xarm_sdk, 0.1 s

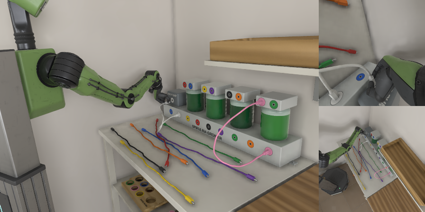R 759 -207 108, 44 -60 -67, 42 79 -45, 4, tips 18 33 108, 18 57 109, 7 46 62, -10 43 55. Base. Camera -513 -856 508, 84 47 -28, 47 -88 -6
arm.set_servo_cartesian([758.8, -206.6, 107.7, -146.2, 36.8, 174.1])
arm.set_gripper_position(31)
arm.move_thumb(17.5, 32.8, 107.7)
arm.move_index(18.3, 57.0, 108.6)
arm.move_middle(6.6, 45.5, 61.6)
arm.move_ring(-10.0, 43.3, 55.1)
base.move(0.0, 0.0, 0.0)

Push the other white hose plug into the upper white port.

arm.set_servo_cartesian([758.6, -206.7, 107.7, -146.2, 36.8, 174.1])
arm.set_gripper_position(0)
arm.move_thumb(18.9, 47.0, 99.9)
arm.move_index(21.4, 44.0, 100.5)
arm.move_middle(6.7, 45.5, 61.9)
arm.move_ring(-10.0, 43.1, 55.5)
